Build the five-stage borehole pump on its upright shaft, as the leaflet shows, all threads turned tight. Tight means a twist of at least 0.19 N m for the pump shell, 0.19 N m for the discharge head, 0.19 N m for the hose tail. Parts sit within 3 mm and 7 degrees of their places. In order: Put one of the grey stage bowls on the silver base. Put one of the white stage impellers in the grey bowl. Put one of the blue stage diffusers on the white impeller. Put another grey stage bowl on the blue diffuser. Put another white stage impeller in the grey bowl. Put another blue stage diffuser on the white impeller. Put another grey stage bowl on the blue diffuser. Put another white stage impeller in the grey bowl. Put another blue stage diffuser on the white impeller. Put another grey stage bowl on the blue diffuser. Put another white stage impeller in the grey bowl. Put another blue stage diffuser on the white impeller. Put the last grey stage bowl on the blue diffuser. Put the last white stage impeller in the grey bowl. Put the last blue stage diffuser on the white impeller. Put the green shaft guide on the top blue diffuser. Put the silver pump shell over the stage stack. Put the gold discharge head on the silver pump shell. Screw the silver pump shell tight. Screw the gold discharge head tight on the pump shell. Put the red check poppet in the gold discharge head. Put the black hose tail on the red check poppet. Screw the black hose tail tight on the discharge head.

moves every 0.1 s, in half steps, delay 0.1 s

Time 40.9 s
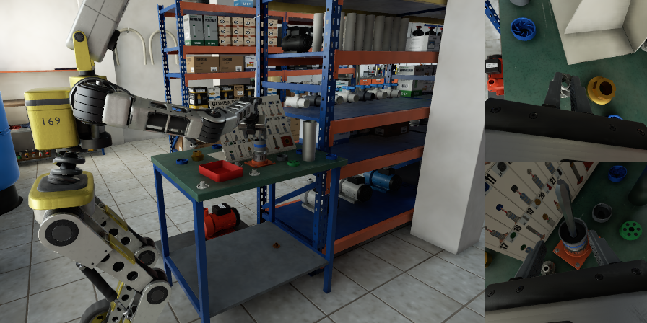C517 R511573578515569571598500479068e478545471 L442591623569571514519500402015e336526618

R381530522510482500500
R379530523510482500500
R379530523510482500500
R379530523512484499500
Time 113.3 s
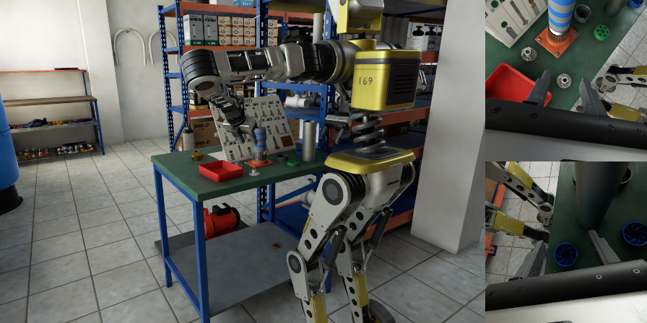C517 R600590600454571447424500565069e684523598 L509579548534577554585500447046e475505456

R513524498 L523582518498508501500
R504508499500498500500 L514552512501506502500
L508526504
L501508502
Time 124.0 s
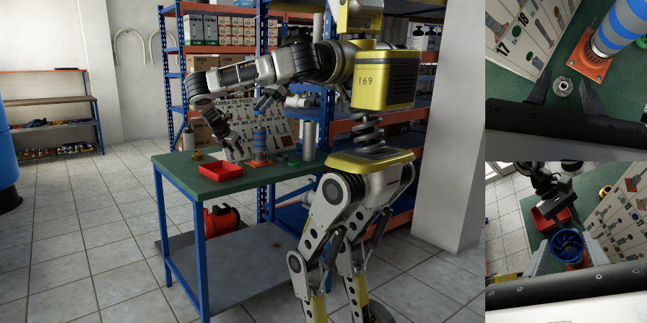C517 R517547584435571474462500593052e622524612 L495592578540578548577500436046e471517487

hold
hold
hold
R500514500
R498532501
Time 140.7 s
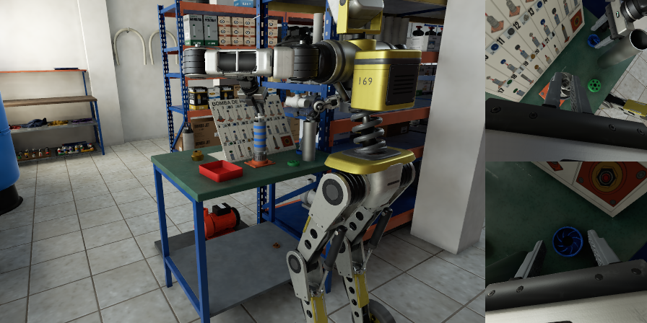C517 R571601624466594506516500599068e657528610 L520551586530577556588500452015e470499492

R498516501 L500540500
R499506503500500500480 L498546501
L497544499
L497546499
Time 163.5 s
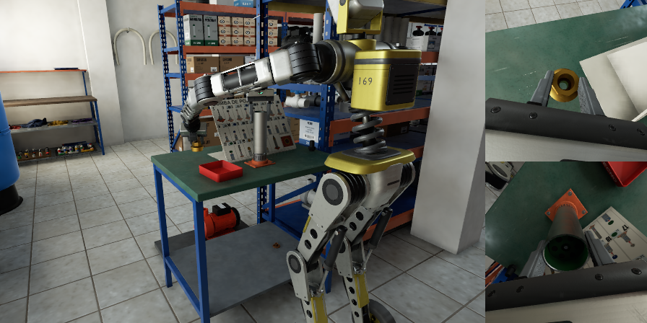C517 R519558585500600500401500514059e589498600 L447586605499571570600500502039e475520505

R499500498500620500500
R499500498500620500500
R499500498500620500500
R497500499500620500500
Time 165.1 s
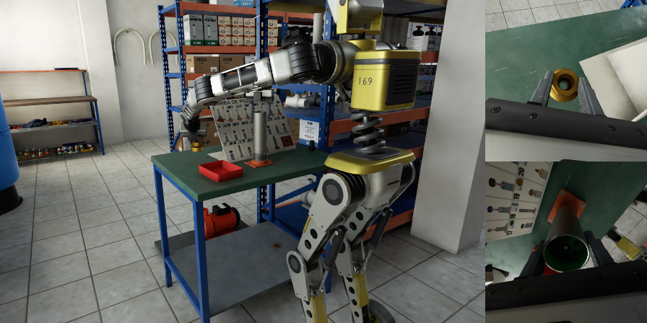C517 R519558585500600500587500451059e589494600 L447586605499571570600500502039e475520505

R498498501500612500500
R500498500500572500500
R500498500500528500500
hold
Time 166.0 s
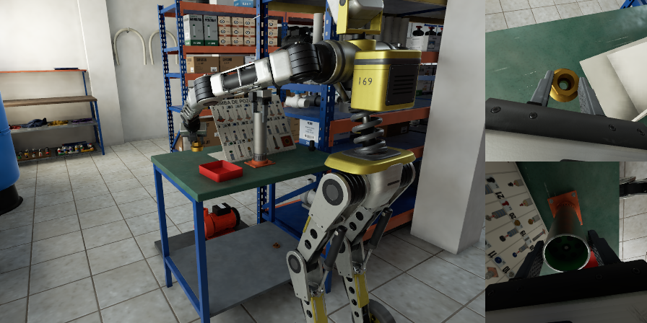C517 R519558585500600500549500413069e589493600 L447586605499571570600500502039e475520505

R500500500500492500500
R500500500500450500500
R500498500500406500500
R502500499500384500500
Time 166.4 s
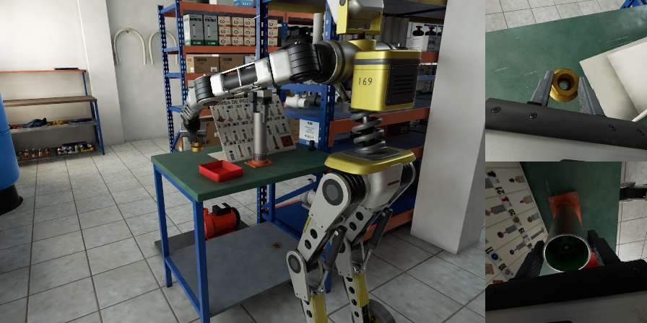C517 R519558585500600500569500428069e589493600 L447586605499571570600500502039e475520505

R502500499500380500500
R500500500500378500500
R500498500500378500500
R500500500500378500500
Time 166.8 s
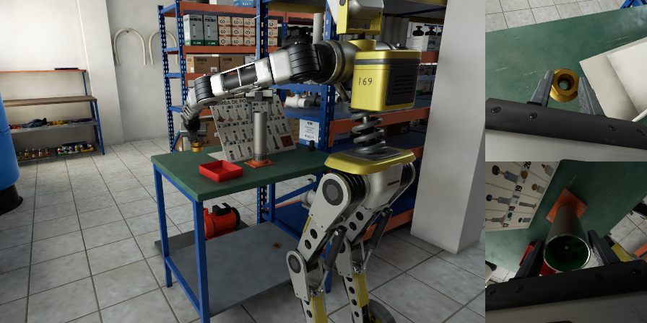C517 R519558585500600500600500507069e589495600 L447586605499571570600500502039e475520505

R502500499500378500500
R500500500498378501500
R500500500498380501500
R500500500501380502500
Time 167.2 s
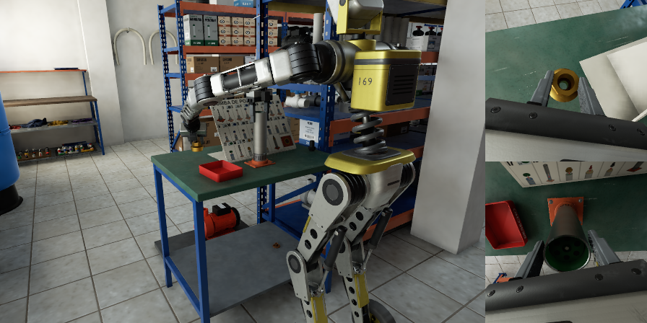C517 R519558585500600499557500582069e589497600 L447586605499571570600500502039e475520505

R502498499501378502500
R502498499500378500500
R500500500500380500500
R500500500500380500500
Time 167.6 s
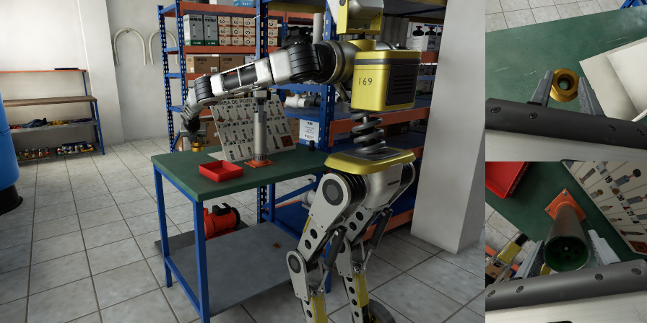C517 R519558585500600500472500596069e589497600 L447586605499571570600500502039e475520505

R500500500500378500500
R502500499500378500500
R502500499500378500500
R500498500500378500500
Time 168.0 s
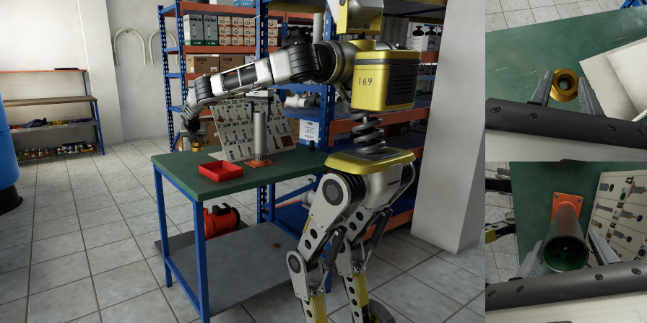C517 R519558585500600500408500539069e589498600 L447586605499571570600500502039e475520505

R500498500500380500500
R500500500500380500500
R502500499500378500500
R500500500500378500500
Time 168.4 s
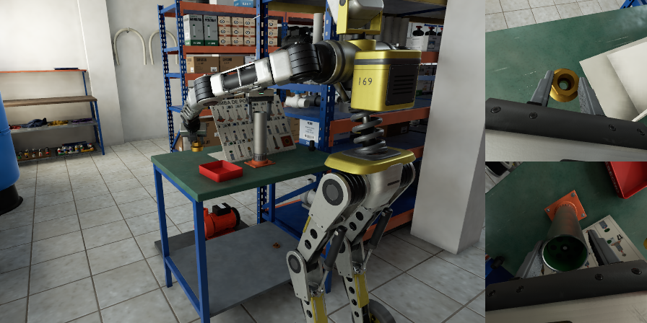C517 R519558585500600500412500453069e589499600 L447586605499571570600500502039e475520505

R500500500500380500500
R502500499500380500500
R502498499500386500485
R500498500500428500500
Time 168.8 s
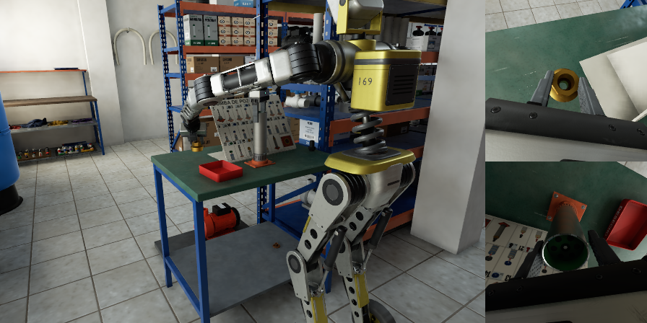C517 R519558585500600500480500402066e589499600 L447586605499571570600500502039e475520505

R500500500500472500500
hold
R500500500500508500500
R500500500500550500500
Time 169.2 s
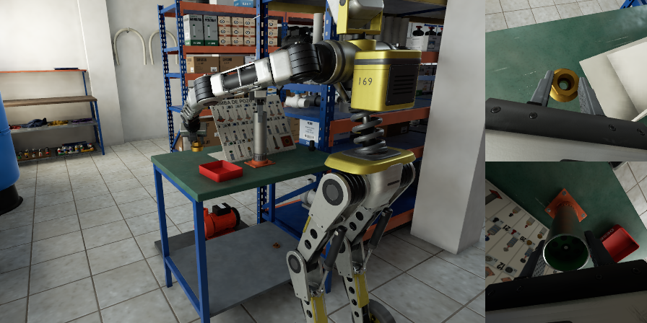C517 R519558585500600500501500400059e589499600 L447586605499571570600500502039e475520505

R500500500500594500500
R500500500500618500500
R500500500500622500500
R499500498500622500500
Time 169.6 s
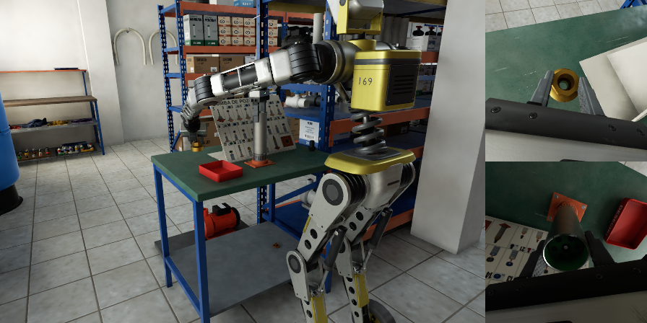C517 R519558585500600500438500421059e589499600 L447586605499571570600500502039e475520505

R499500498500620500500
R499500498500620500500
R499500498500620500500
R499500498500622500500
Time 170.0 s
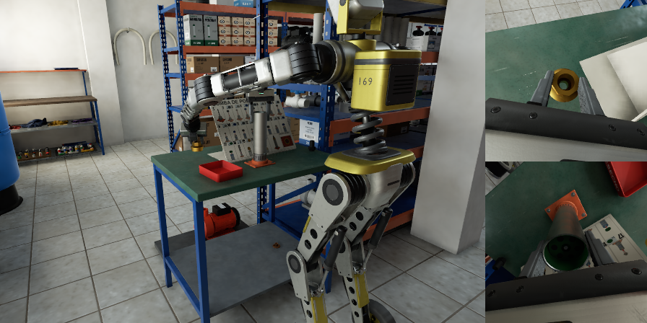C517 R519558585500600500400500498059e589499600 L447586605499571570600500502039e475520505

R499500498500622500500e499488498
R499500498500622500500
R496500498500620500500
R496500498500620500500
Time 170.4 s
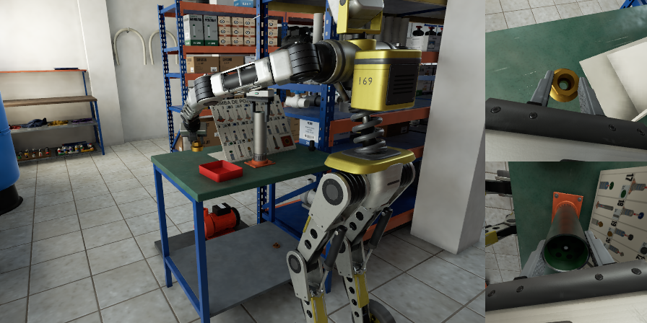C517 R519559585500600500436500577059e589497600 L447586605499571570600500502039e475519505

R496500498500622500500
R497500499500622500500
R497500499500620500500
R497500499500620500500
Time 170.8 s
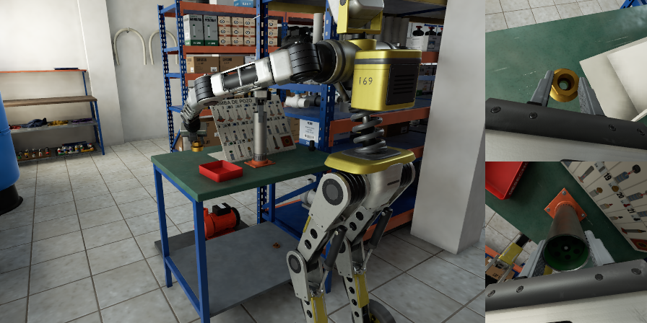C517 R519559585500600500519500598059e589496600 L447586605499571570600500502039e475520505

R497500499500622500500
R497500499500622500500
R497500499500622500500
R498500501500622500500
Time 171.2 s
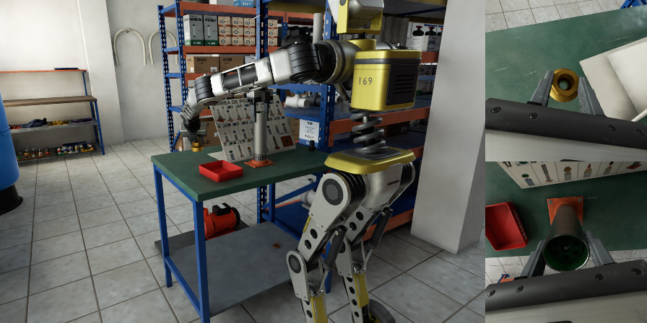C517 R519559584500600500588500547059e589495600 L447586605499571570600500502039e475519505

R498500501500620500500
R498500501500620500500
R498500501500622500500
R498500501500622500500
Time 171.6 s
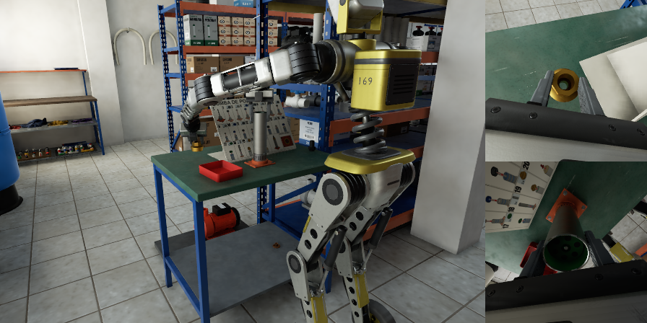C517 R519559584500600500592500462059e589494600 L447586605499571570600500502039e475519505

R498500501500614500500
R498500501500572500500
hold
R500500500500504500500
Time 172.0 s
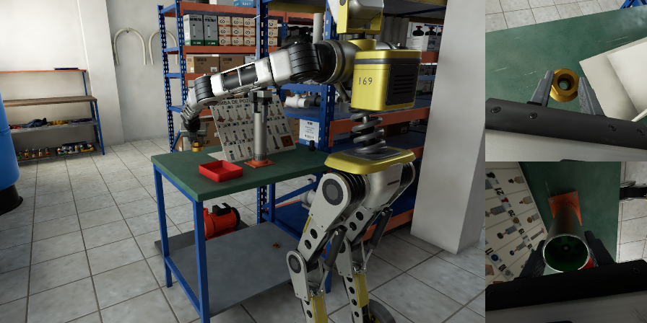C517 R519559585500600500550500413059e589493600 L447586605499571570600500502039e475519505

hold
hold
R500500500500500500510
hold
hold
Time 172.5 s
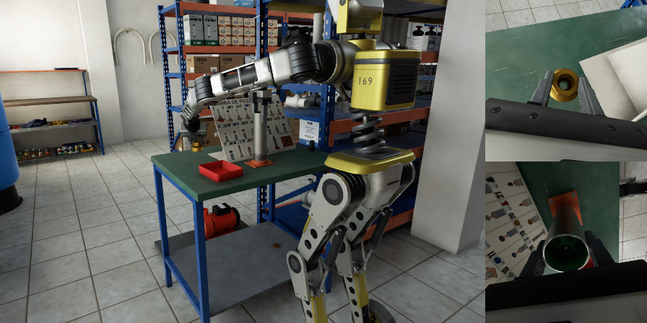C517 R519559585500600500549500413069e589493600 L447586605499571570600500502039e475519505

hold
R502498499500492500500
R500498500500450500500
R500500500500406500500
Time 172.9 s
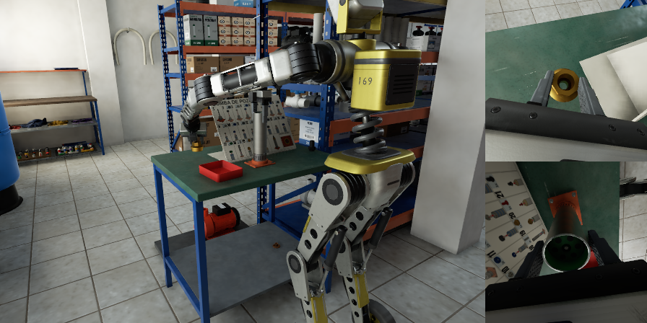C517 R519559585500600500555500416069e589493600 L447586605499571570600500502039e475519505

R500500500500384500500
R502500499500380500500
R500500500500378500500
R500500500500378500500
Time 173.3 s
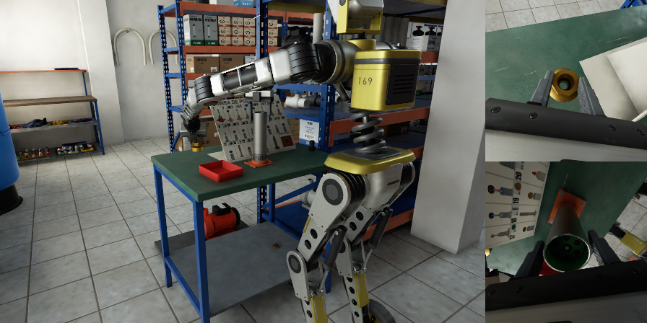C517 R519559585500600500599500485069e589495600 L447586605499571570600500502039e475519505

R500498500500378500500
R502500499500378500500
R502500499500380500500
R500500500498380501500
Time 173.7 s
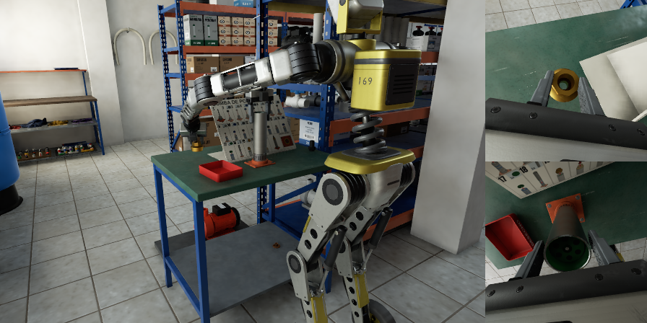C517 R519559585501600500574500568069e589496600 L447586605499571570600500502039e475519505

R500498500498378501500
R501500502501378502500
R502500499501378502500
R502500499500380500500
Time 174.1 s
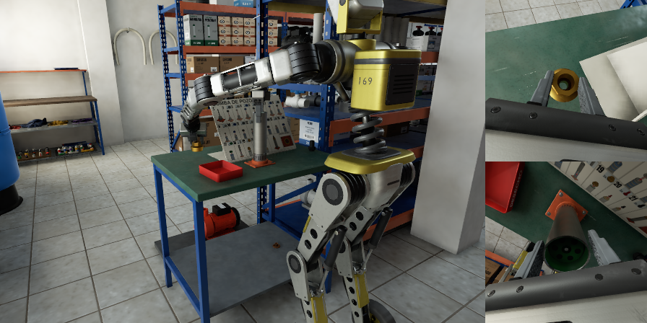C517 R519559585500600500494500600069e589497600 L447586605499571570600500502039e475519505

R500498500500380500500
R500500500500378500500
R500500500500378500500
R502500499500378500500
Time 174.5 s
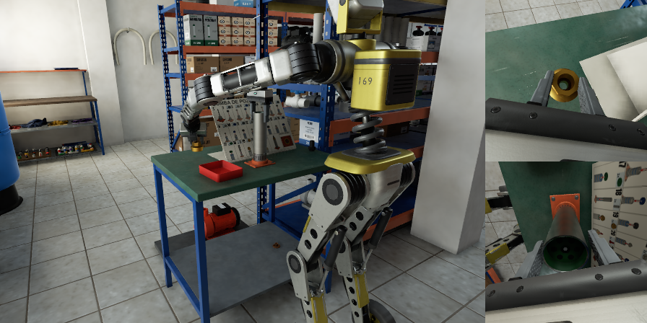C517 R519559585500600500419500558069e589498600 L447586605499571570600500502039e475519505

R502498499500380500500
R500500500500380500500
R500500500500378500500
R500500500500378500500
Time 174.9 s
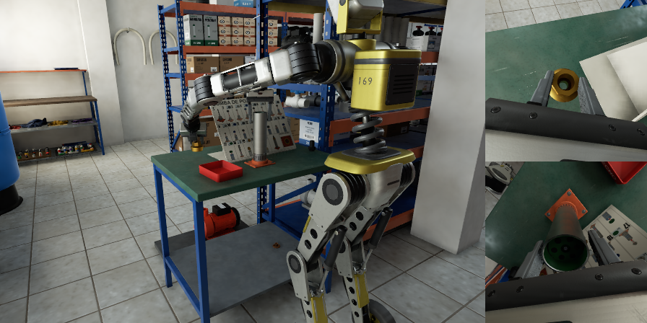C517 R519559585500600500403500474069e589499600 L447586605499571570600500502039e475519505

R500498500500378500500
R500498500500380500500
R502500499500380500500
R502500499500386500485
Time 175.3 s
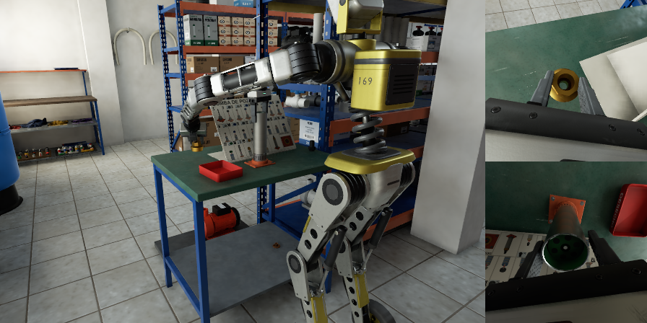C517 R519559585500600500459500409069e589499600 L447586605499571570600500502039e475519505

R502500499500428500500
R500500500500472500500
hold
R500500500500508500500
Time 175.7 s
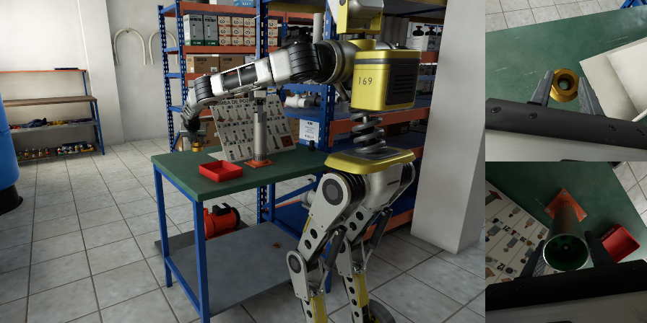C517 R519559585500600500502500400059e589499600 L447586605499571570600500502039e475519505

R500500500500550500500
R500500500500596500500
R500500500500618500500
R502500499500620500500
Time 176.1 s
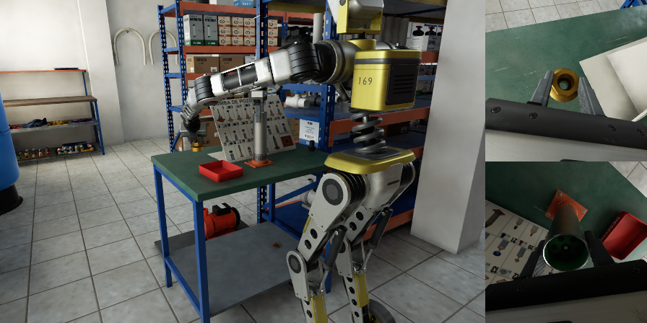C517 R519559585500600500457500410059e589499600 L447586605499571570600500502039e475519505

R501500497500620500500
R501500497500622500500
R499500498500622500500
R499500498500620500500
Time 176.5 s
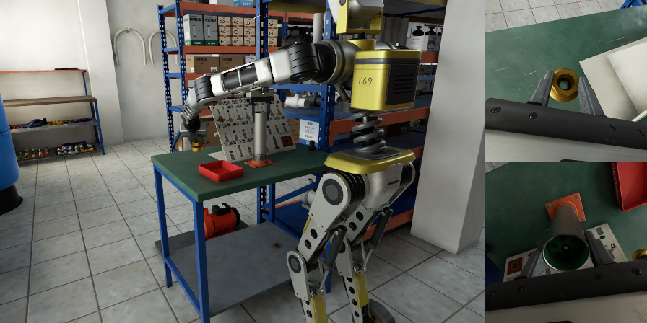C517 R519559585500600500403500477059e589499600 L447586605499571570600500502039e475519505

R499500498500620500500
R498500497500622500500
R498500497500622500500
R498500497500620500500
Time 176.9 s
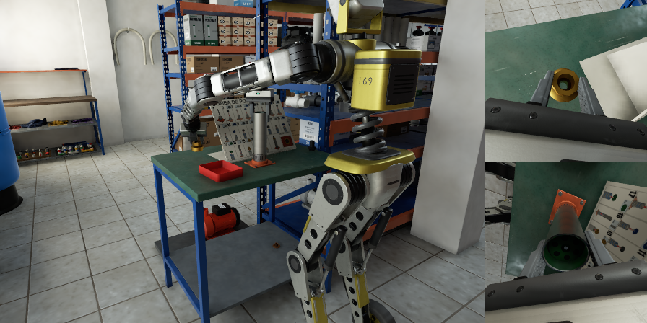C517 R519559585500600500421500561059e590498600 L447586605499571570600500502039e475519505

R496500498500620500500e498490497
R496500498500622500500
R496500498500622500500
R496500498500620500500
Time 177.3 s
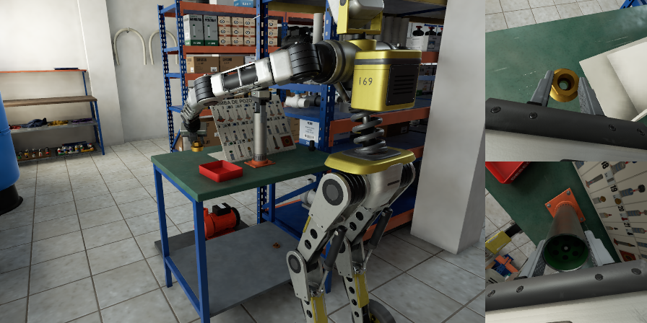C517 R519559585500600500497500600059e589497600 L447586605499571570600500502039e475520505

R496500501500620500500
R496500501500622500500
R496500501500622500500
R496500501500622500500
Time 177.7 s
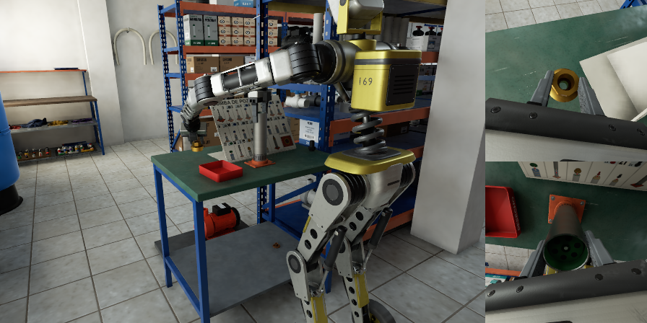C517 R519559584500600500576500566059e589496600 L447586605499571570600500502039e475520505

R497500502500622500500
R497500502500620500500
R498500501500620500500
R498500501500622500500
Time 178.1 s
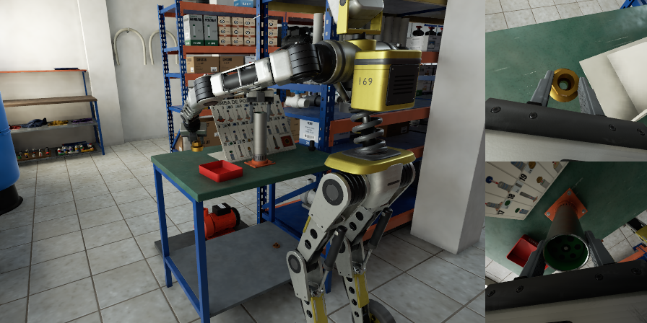C517 R519559584500600500599500483059e589495600 L447586605499571570600500502039e475520505

R498500501500622500500
R498500501500614500500
R498500501500572500500
R500500500500528500500
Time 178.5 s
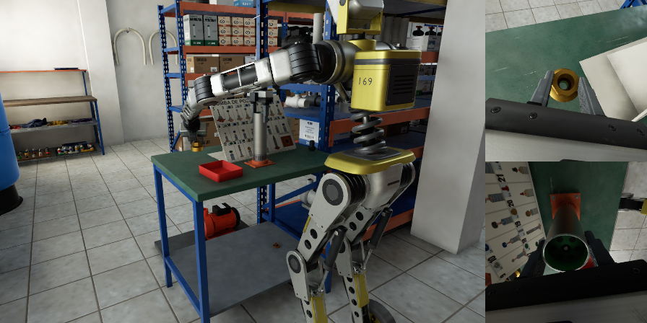C517 R519559585500600500554500416059e589494600 L447586605499571570600500502039e475520505

hold
hold
R500500500500498500510
hold
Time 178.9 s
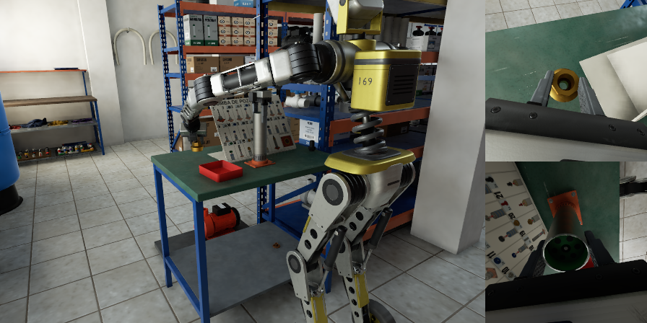C517 R519559585500600500549500413061e589494600 L447586605499571570600500502039e475520505

hold
hold
R502500499500492500500
R500500500500452500500
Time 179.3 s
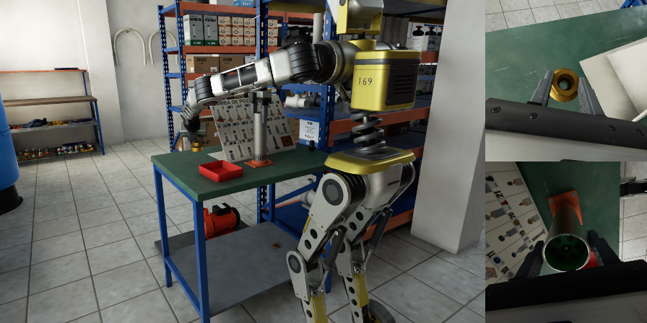C517 R519559585500600500552500414069e589494600 L447586605499571570600500502039e475520505

R500500500500408500500
R500498500500388500500
R500498500500384500500
R501500502500382500500
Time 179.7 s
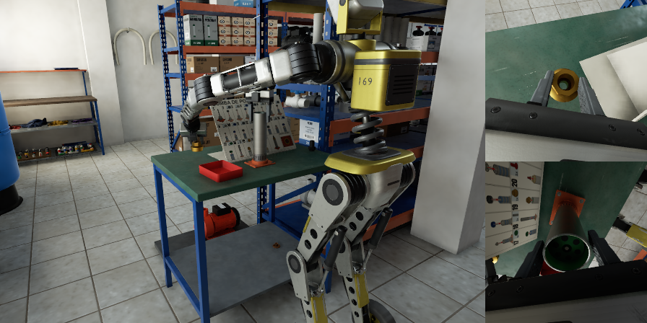C517 R519559585500600499596500472069e589495600 L447586605499571570600500502039e475520505

R502500499500380500500
R502500499501382502500
R500500500501382502500
R500500500500382500500
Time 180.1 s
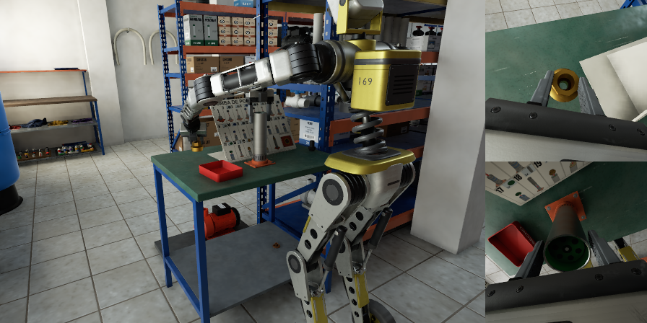C517 R519559585500600500583500555069e589496600 L447586605499571570600500502039e475520505

R500498500500382500500
R502498499500382500500
R502500499500390500485
R500500500500430500500
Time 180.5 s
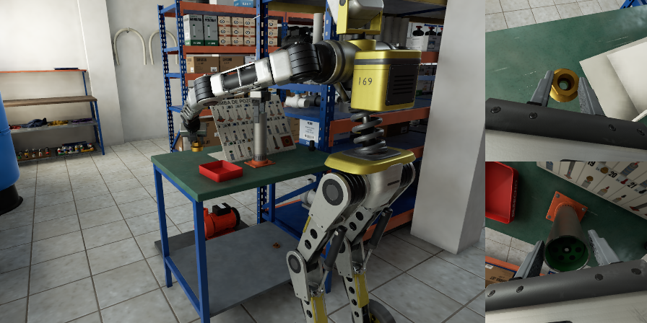C517 R519559585500600500514500599069e589497600 L447586605499571570600500502039e475520505

R500500500500472500500
hold
R500500500500508500500
R500500500500546500500
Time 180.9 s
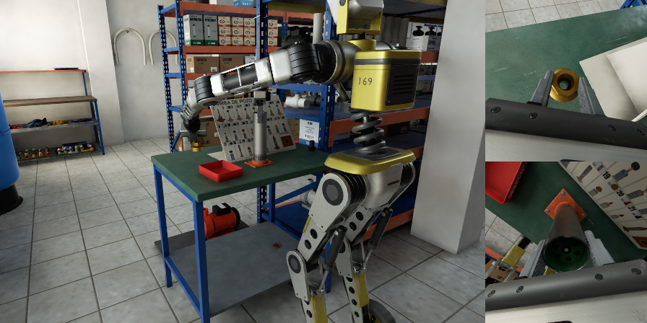C517 R519559585500600500504500600059e589497600 L447586605499571570600500502039e475520505

R500500500500588500500
R500500500500608500500
R500500500500610500500
R499500498500610500500
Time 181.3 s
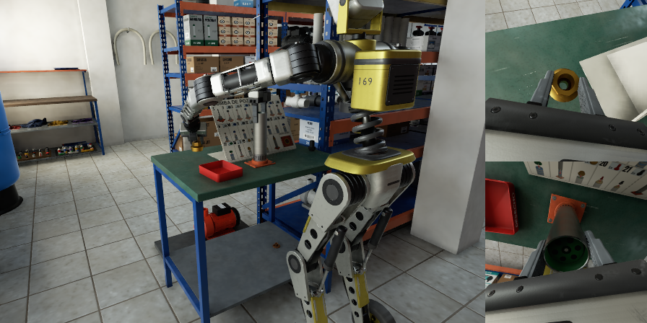C517 R519559585500600500568500573059e589497600 L447586605499571570600500502039e475520505

R499500498500612500500
R499500498500612500500
R499500498500610500500
R499500498500610500500
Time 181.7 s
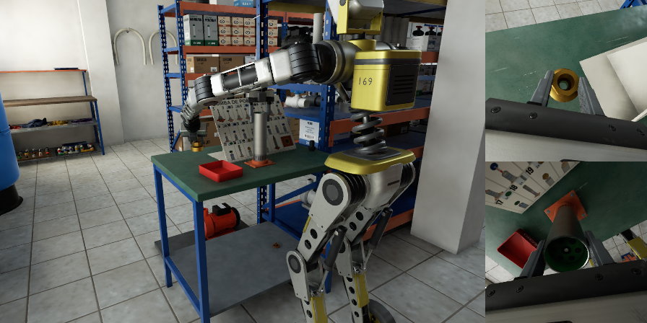C517 R519559585500600500600500501059e589496600 L447586605499571570600500502039e475520505

R499500498500608500500e495486496
R498500497500590500500
R498498497500568500500
R497498499500540500500
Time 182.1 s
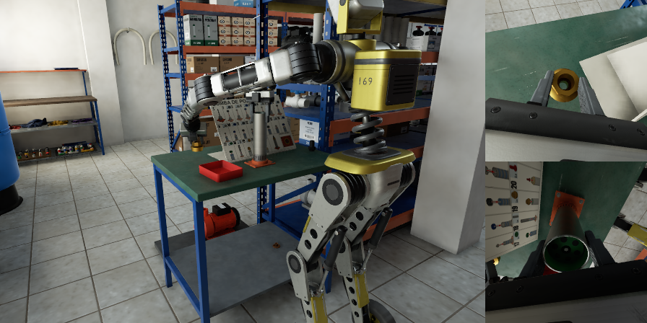C517 R519559584500600500581500441059e589494600 L447586605499571570600500502039e475520505

hold
hold
hold
R501498502500526500504
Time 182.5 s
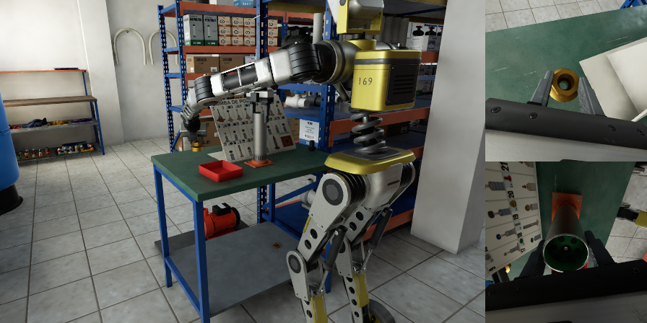C517 R519559584500600500577500437059e589494600 L447586605499571570600500502039e475520505

R501498502500546500500
R498500501500548500500
R500500500500538500500
R501500502500522500500
